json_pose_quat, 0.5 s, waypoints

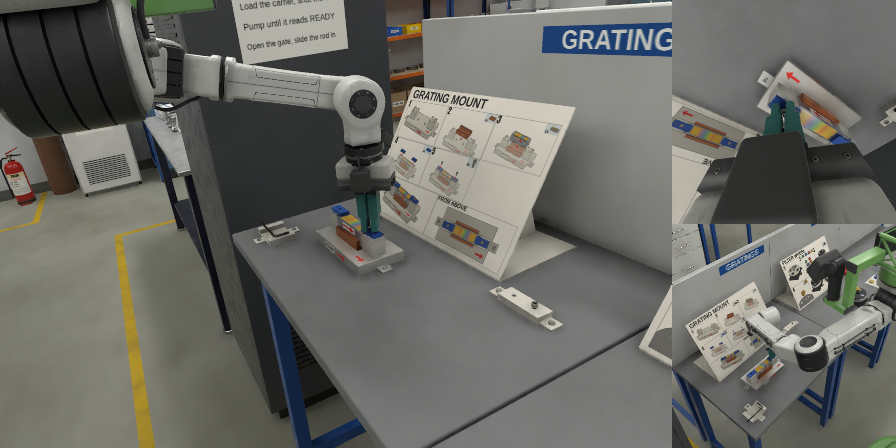R 670 299 83, 0 -1 -100, -82 57 -1, 8. Base. Camera 425 -443 447, 21 88 -42, 95 -28 -11
{"arm": {"position": [0.670, 0.299, 0.083], "rotation": [0.000, -0.465, 0.885, -0.003], "gripper": 0.008}, "base": [0.000, 0.000, 0.000]}

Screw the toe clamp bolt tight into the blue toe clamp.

{"arm": {"position": [0.671, 0.300, 0.082], "rotation": [0.002, -0.339, 0.941, -0.002], "gripper": 0.023}}
